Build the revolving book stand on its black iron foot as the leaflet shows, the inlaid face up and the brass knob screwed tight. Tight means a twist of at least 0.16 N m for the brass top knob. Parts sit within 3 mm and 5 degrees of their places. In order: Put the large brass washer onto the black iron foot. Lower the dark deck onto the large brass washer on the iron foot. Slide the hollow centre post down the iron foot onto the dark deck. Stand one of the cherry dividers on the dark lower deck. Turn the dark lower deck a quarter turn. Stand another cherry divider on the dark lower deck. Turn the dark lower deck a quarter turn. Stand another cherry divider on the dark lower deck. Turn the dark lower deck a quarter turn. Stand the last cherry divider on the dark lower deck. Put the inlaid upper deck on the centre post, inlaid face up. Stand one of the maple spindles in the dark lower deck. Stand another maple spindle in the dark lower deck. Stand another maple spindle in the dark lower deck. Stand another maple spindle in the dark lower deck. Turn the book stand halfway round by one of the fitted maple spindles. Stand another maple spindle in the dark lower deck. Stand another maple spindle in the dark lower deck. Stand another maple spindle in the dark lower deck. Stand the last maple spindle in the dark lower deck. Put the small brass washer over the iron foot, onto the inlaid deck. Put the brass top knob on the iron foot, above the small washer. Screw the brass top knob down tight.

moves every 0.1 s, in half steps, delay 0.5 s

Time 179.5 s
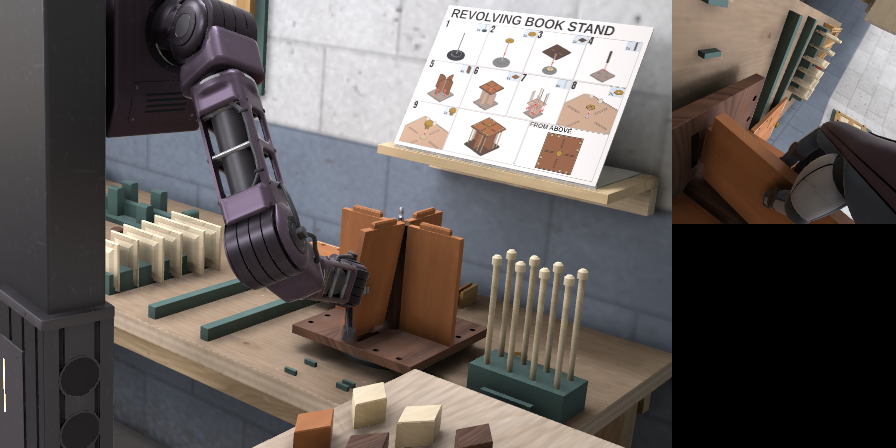C516 R519641647561530573422510561006t514529604i518549606m503546605r489544602l477544592e487594548

R500500502i497481492
Rt501525488i498479491r500497499
R500492502
R498486502t500526488i496482492
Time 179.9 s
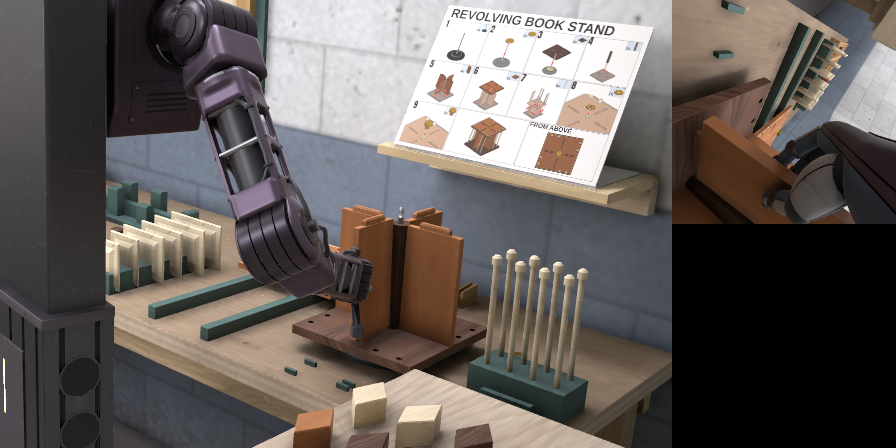C516 R520641646560528575420515558006t514528604i521548606m504547605r489545602l477544592e488593547

R498488502
R498494502
hold
Ri497481491r501496498
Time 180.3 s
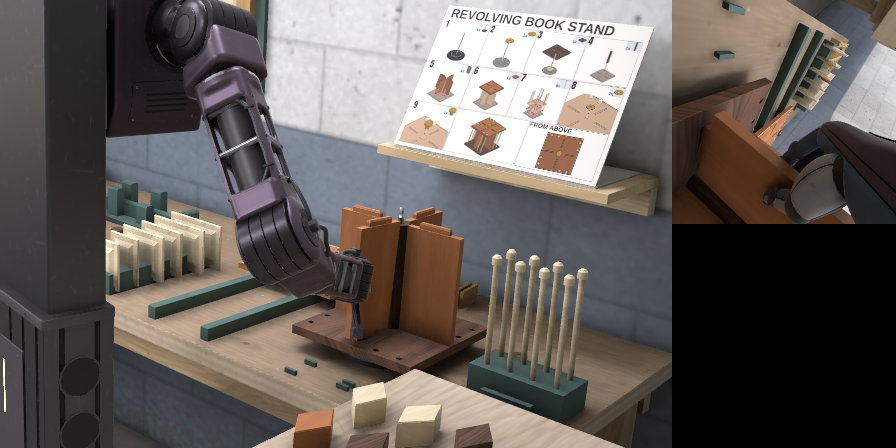C516 R520641646560529575420515558006t515529604i520549606m504547605r489545602l477544592e489593547

hold
hold
Rt499526488i502478489r501498499
R500500502
